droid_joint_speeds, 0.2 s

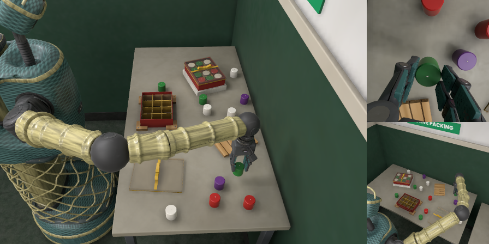R joints 114 35 57 71 -66 -80 -65, 922 -303 107, 1 0 -100, -100 -5 -1, 41. Torso joints 512. Base. Camera 698 -1057 1098, -1 71 -71, 100 2 1

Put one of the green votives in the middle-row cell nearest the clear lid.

[0.23, 0.10, 0.00, 0.61, -0.02, 0.04, 0.46, 0.73, -0.002, 0.000, 0.000, 0.00]
